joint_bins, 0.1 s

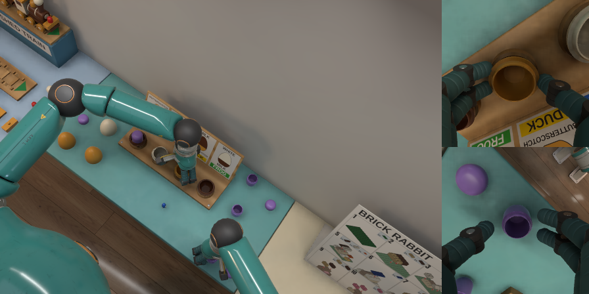R joints 135 98 -97 135 107 -82 -74, 374 -266 43, -1 0 -100, -73 69 1, 44, tips 0 -31 146, 12 30 146, -12 30 146. L joints 133 34 -90 79 -71 83 127, 523 -41 41, 0 0 -100, 56 83 0, 45, tips 0 31 146, 12 -31 147, -12 -31 147. Torso joints 358. Base. Camera 102 -298 1216, 42 16 -89, 58 -80 13

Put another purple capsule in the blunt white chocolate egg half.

129 128 126 128 127 129 128 73 128 129 128 128 127 128 128 128 128 128 128 128 128 128 128 128 59 128 128 128 128 128 128 128 128 128 128 128 128 128
